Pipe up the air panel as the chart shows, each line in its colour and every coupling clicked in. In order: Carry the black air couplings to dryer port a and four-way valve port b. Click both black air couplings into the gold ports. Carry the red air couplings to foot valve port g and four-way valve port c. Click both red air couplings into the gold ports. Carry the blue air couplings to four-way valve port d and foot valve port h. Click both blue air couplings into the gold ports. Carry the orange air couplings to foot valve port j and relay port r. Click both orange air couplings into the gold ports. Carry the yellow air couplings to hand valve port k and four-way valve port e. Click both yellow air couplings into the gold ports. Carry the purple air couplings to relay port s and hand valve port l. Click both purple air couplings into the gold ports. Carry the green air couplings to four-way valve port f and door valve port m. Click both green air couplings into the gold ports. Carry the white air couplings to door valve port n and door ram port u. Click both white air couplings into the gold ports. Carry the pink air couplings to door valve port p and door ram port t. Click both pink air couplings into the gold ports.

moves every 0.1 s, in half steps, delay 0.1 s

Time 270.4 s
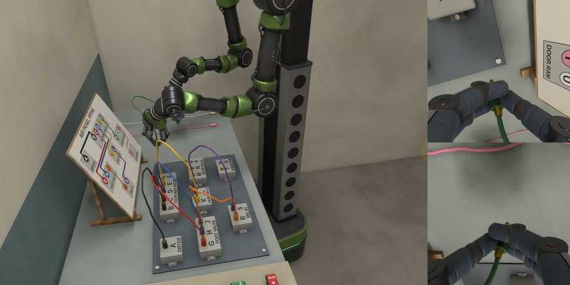C533 R447672584500596473597506522000t500490644i512499643m488514647e528629662 L436665524485596524403481515000t500509645i512501643m488486647e538632537

R479500366475480508500t500510495i500495497m500482492 L603528461524466506500t500489495i500502498m500516493
R481502365477480506500t500513494i500493497m500480491 L595524465519468505500t500491496i500502499
R485506364480480507500t500515493i500492496m500478490 L585520468518470503500t500492497i500500499m500514494
R487506363483480504500t500517492i500490495m500476489 L578518469515472503500
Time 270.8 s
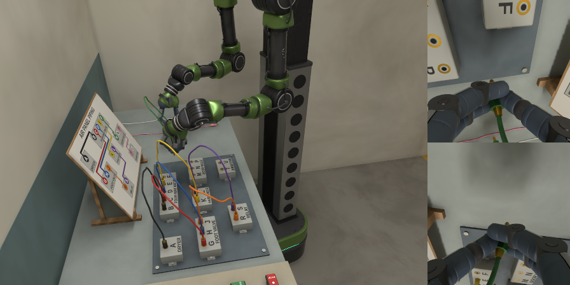C533 R444672565500593462595512530000t500491643i512498643m488514647e517632655 L451669519477592532403477496000t500509644i512501643m488486647e554633545

R490508363483480504500t500520489i500489493m500474487 L568516469515474503500
R490508363485480504500t500519490 L561516467513476503500
R492510363487480503500t500519490i500490494 L553514466511476504500
R495510363488482505500 L547514463510478502500
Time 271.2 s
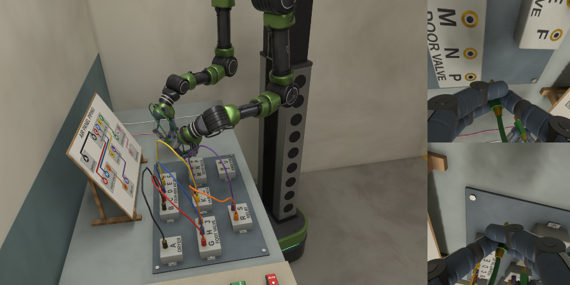C533 R441673540503588453590518540000t500491643i512496642m488514647e507633644 L463673513470588537405476478000t500509645i512500643m488486647e561632552

R495510363490482503500 L541512458508478504500
R498508366490482503500 L535512458507480502500
R498506379491484502500 L528510458506484501500
R500504401494486502500 L522508464504486502500
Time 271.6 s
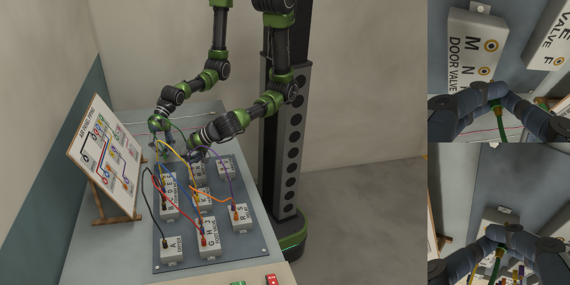C533 R440675517507586449585522548000t500491643i512496642m488514647e498632629 L469675506464586537409476466000t500509645i512500643m488486647e562631557

R501502429 L515504472
R501500452498494501500 L510502481501494502500
R502498475t500516492i500492495m500476488 L505500491500496500500
Rt500511496i500496498m500480491
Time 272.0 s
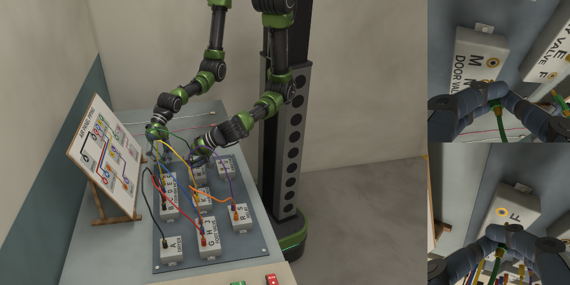C533 R440676505509585448582523552000t500491643i512496642m488514647e493629619 L471676501461585536411476461000t500509645i512500643m488486647e560631557

Rt500505499i500501501m500485494
hold
hold
Rt500508497i500499499
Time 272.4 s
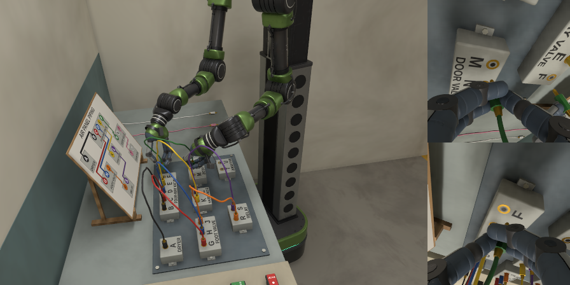C533 R440676504509585448582523553000t500489645i512497643m488513647e492628618 L471676501461585536411476460000t500509645i512500643m488486647e560631557

hold
hold
hold
hold
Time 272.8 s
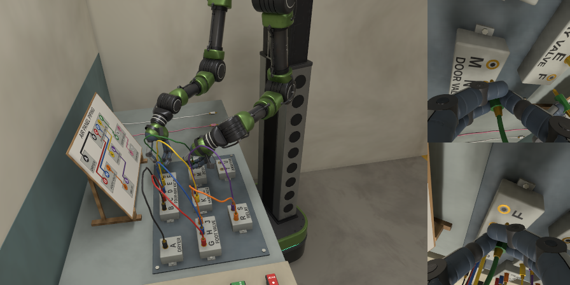C533 R440676504509585448582523552000t500489645i512498643m488513647e492628618 L471676501461585536411476460000t500509645i512500643m488486647e560631557

hold
hold
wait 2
R497502500497492505500 L500500500498502501500
R495504497496482511500 L499504496498504501500
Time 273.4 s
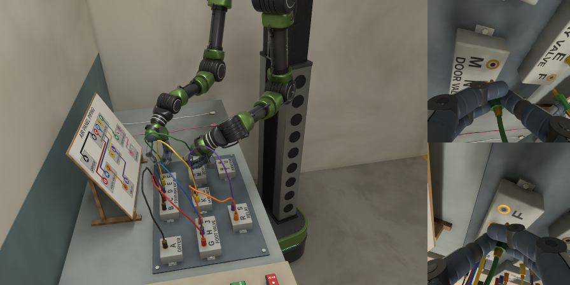C533 R440676504509585448582523552000t500489645i512498643m488513647e492628618 L471676501461585536411476460000t500509645i512500643m488486647e560631557

R493508495494474515500 L498506494498506501500
R493506495494474515500 L498508494
R496508498495480512500 L499508496498504501500
R497508500 L499510498
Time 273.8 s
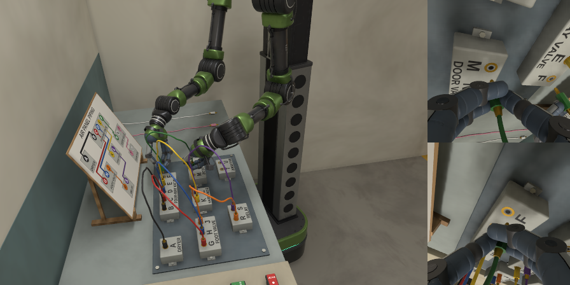C533 R439677504510584447574529561000t500489645i512498643m488513647e492628618 L471677500462585536411476462000t500509645i512500643m488486647e559631556

R500514500 L501512502
R501516502 L501516502
R501516502 L501516502
R501514502 L501516502
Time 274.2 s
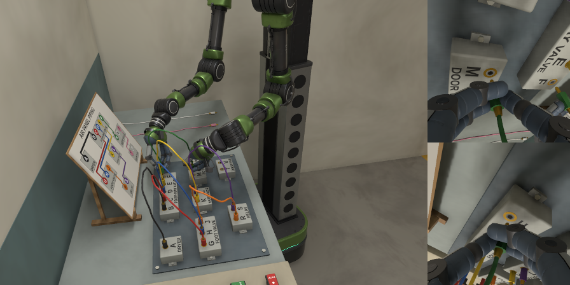C533 R439679503509584446570533564000t500489645i512498643m488513647e491628617 L471679500462585537410475463000t500509645i512500643m488486647e559631555

R501514502 L501514502
R501512502 L501512502
R501512502 L500510503
R501510502 L500510503
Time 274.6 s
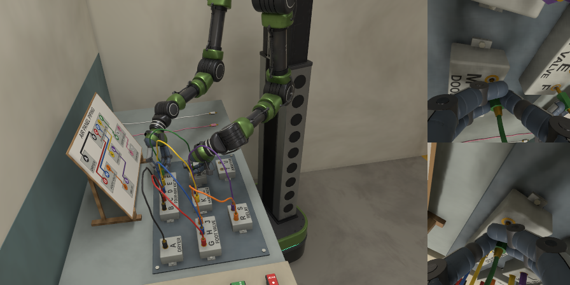C533 R439681503509584446570533564000t500489645i512498643m488513647e491628617 L471682499462585537410475463000t500509645i512500643m488486647e559631555

R501510504 L503510500
R501510507t500511495i500496498m500484493 L504510499
R502510506t500514493i500494497m500482492 L502510499t500489495i500503499m500516493
R504510502t500516492i500493496m500480491 L498508501t500487493i500505498m500518492
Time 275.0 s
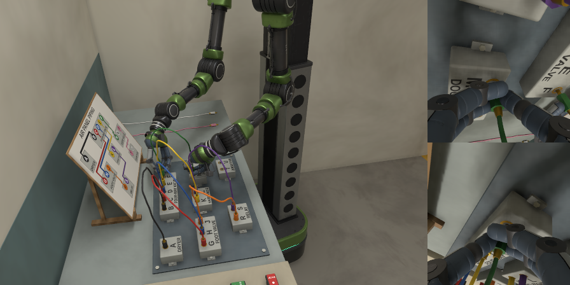C533 R439682503509584446570533564000t500489645i512498643m488513646e491628617 L471683499461585536410475463000t500510645i512500642m488486646e558631555

R503510497t500518491i500491495m500478490 L497508505t500484492i500506497m500520491
R501510494t500520489i500490494m500476489 L496506508t500482491i500507496m500522490
R497510497t500521489i500490494m500475488 L501506507t500480490i500509496m500524489
R497510500i500490494 L505506506t500479489i500509495m500525488
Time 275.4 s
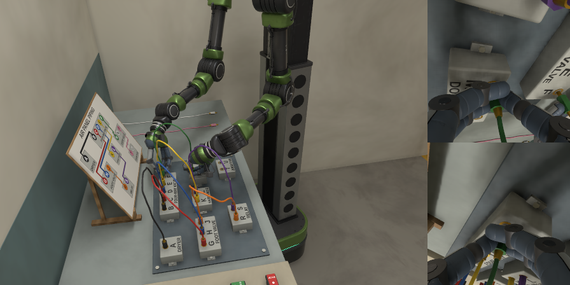C533 R439683503509584446570533563000t500491644i512496642m488513646e491628617 L471684499461585537410475463000t500509644i512502642m488486646e558631555

R498510504 L504506502
R501510504
L500506500
hold
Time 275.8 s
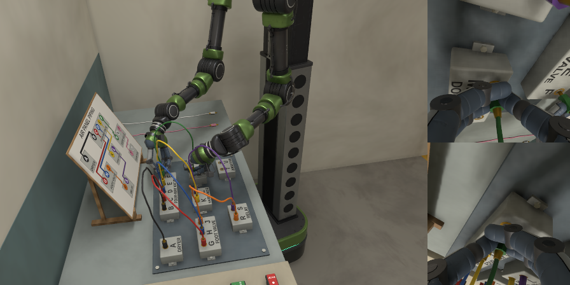C533 R439683503510584446570533563000t500491643i512495642m488513646e490628617 L471684500461585536410475463000t500508644i512504642m488486646e559631555

R501510502
hold
hold
hold
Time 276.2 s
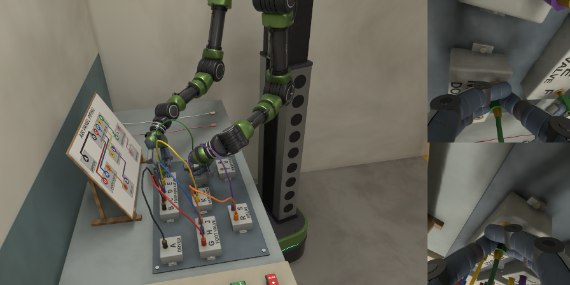C533 R439683503510583446570533563000t500491643i512495642m488513646e491628617 L471684499461585536410475463000t500508644i512504642m488486646e558631555

hold
hold
R499508506
R501506507
R502506506
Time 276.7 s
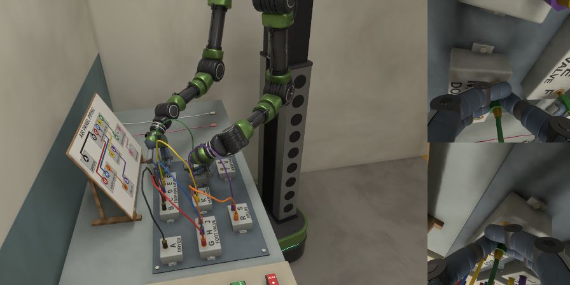C533 R439683503510584446570533563000t500491643i512495642m488513646e491628617 L471684499461585536410475463000t500508644i512504642m488486646e558631555

R506508501
R503508495
R502510493
R497510497
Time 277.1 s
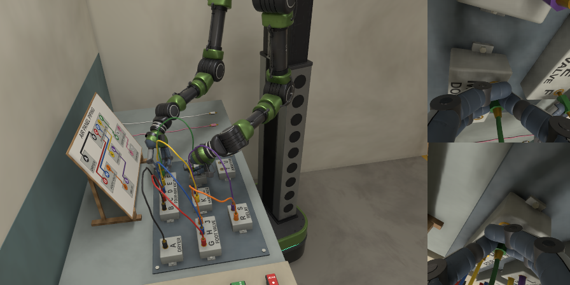C533 R439683503509584446570533563000t500491643i512495642m488513646e491628617 L471684499461585536410475463000t500508644i512504642m488486646e558631555

R496510501
R497508503
R500508503
R501508504
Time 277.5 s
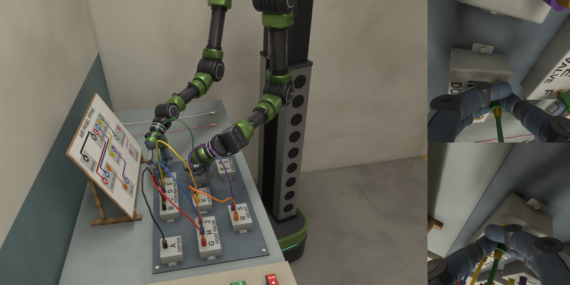C533 R439684503510584446570533564000t500491643i512495642m488513646e490628616 L471684499461585536410475463000t500508644i512504642m488486646e558632555

hold
hold
hold
hold
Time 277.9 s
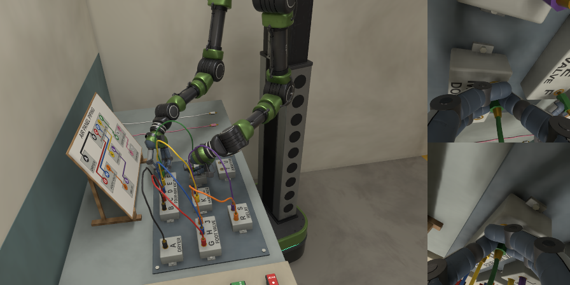C533 R439684503510584446570533563000t500491643i512495642m488513646e491628617 L471684499461585536410475463000t500508644i512504642m488486646e558631555

hold
hold
hold
hold
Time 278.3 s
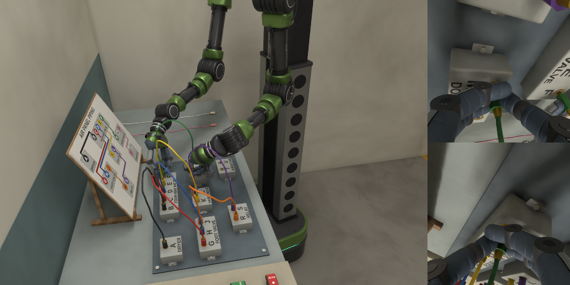C533 R439684503510584446570533563000t500491643i512495642m488513646e491628617 L471684499461585536410475463000t500508644i512504642m488486646e558631555

hold
hold
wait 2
R500502500t500511495i500495497m500487495 L500502503t500490496i500504498m500514495
R500498500503502500500t500500501i500499500m500499500 L500498503t500499500i500501500m500501500
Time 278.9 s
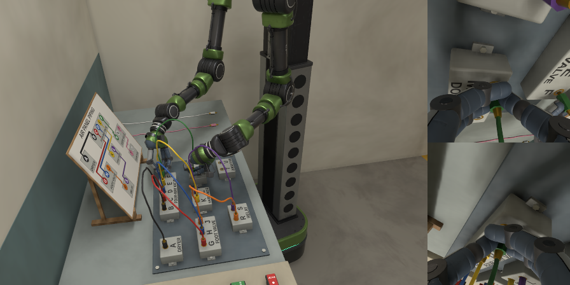C533 R439684503510584446570533563000t500491643i512495642m488513646e491628617 L471684499461585536410475463000t500508644i512503642m488486646e558631555

R501496502503506497500t500499500i500502500m500501500 L500496503499498498500t500501500i500498500m500499500
R503494500506512495500t500497500i500503500m500502500 L500494503497498497500t500503500i500497500m500498500
R506484501508520488500t500497499i500504499m500503499 L501482507498496494500t500503500i500496500m500497500
R509472498511528485500t500496500i500511502m500504500 L501472510498496494500t500505500i500489502m500496499
